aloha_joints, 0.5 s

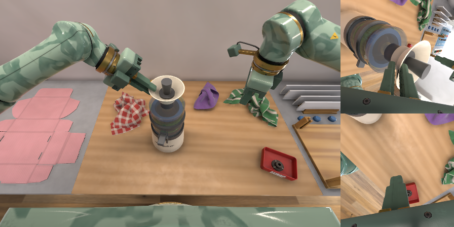R joints 81 51 -73 116 -138 124 136, 414 -228 313, 1 0 -100, 90 -45 0, 0. L joints 67 42 -61 109 119 -78 80, 440 60 335, 1 -70 -71, 0 -71 70, 10. Torso joints 415. Base. Head 0 54. Camera 114 0 662, 58 0 -81, 0 -100 0
[1.165, 0.738, -1.064, 1.901, 2.070, -1.370, 1.403, 0.09, 1.407, 0.898, -1.266, 2.024, -2.403, 2.159, 2.377, 0.00, 0.415, 0.000, 0.000, 0.000, -0.002, 0.950]

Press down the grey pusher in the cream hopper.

[1.179, 0.759, -1.057, 1.904, 2.107, -1.387, 1.401, 0.17, 1.422, 0.869, -1.268, 2.019, -2.406, 2.176, 2.393, 0.00, 0.415, 0.000, 0.000, 0.000, -0.001, 0.950]
